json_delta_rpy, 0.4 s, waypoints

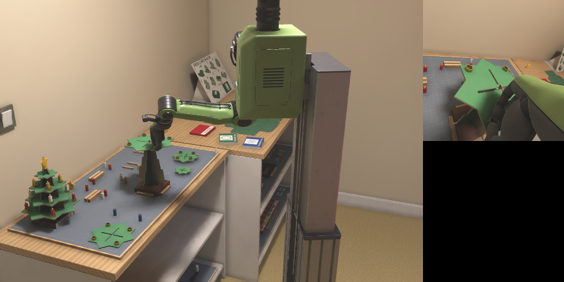R 405 -400 227, 6 5 -100, 29 -96 -3, 4, tips 18 33 107, 19 60 109, 6 45 63, -10 43 56. Base. Camera 260 1284 949, -4 -92 -38, -100 5 -1

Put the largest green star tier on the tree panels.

{"arm": {"position": {"x": 0.4, "y": 0.1, "z": -86.6}, "rotation": {"roll": -0.3, "pitch": -0.1, "yaw": -0.1}, "grip": 0.00, "thumb": {"thumb_x": 3.3, "thumb_y": 24.1, "thumb_z": -16.0}, "index": {"index_x": 6.0, "index_y": -25.2, "index_z": -21.6}, "middle": {"middle_x": 0.0, "middle_y": 0.1, "middle_z": 0.0}, "ring": {"ring_x": 0.0, "ring_y": 0.1, "ring_z": 0.0}}, "base": {"forward": 0.1, "left": 0.0, "turn_left": 0.0}}
